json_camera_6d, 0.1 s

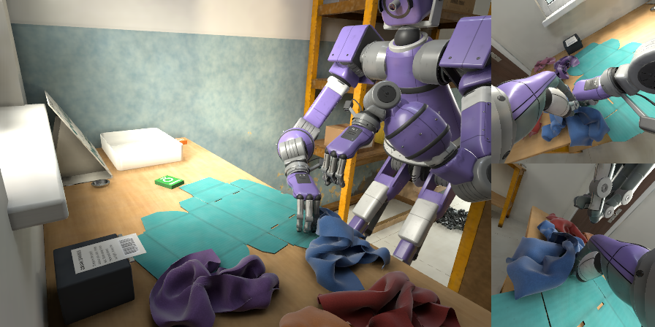R 159 158 773, 1 100 -1, 8 -1 -100, 0, tips 13 51 121, 21 46 124, 4 51 124, -13 47 122. L 214 39 763, -8 91 40, 78 -20 60, 0, tips 21 -53 120, 20 -60 126, 5 -42 121, -12 -47 120. Base. Camera 1155, 2 -94 -33
{"right": {"position": [0.159, 0.158, 0.773], "rotation": [0.997, -0.007, 0.081, 0.080, -0.015, -0.997], "gripper": 0.000, "thumb": [0.013, 0.051, 0.121], "index": [0.021, 0.046, 0.124], "middle": [0.004, 0.051, 0.124], "ring": [-0.013, 0.047, 0.122]}, "left": {"position": [0.214, 0.039, 0.763], "rotation": [-0.625, -0.357, 0.694, 0.777, -0.195, 0.599], "gripper": 0.000, "thumb": [0.021, -0.053, 0.120], "index": [0.020, -0.060, 0.126], "middle": [0.005, -0.042, 0.121], "ring": [-0.012, -0.047, 0.120]}, "base": [0.000, 0.000, 0.000]}

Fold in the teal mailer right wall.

{"right": {"position": [0.159, 0.180, 0.785], "rotation": [0.997, -0.006, 0.082, 0.082, 0.022, -0.996], "gripper": 0.000, "thumb": [0.018, 0.071, 0.109], "index": [0.019, 0.033, 0.117], "middle": [0.005, 0.042, 0.120], "ring": [-0.013, 0.047, 0.122]}, "left": {"position": [0.216, 0.046, 0.753], "rotation": [-0.628, -0.323, 0.708, 0.776, -0.194, 0.600], "gripper": 0.000, "thumb": [0.017, -0.060, 0.116], "index": [0.020, -0.046, 0.121], "middle": [0.004, -0.046, 0.123], "ring": [-0.012, -0.050, 0.121]}, "base": [0.000, 0.000, 0.000]}
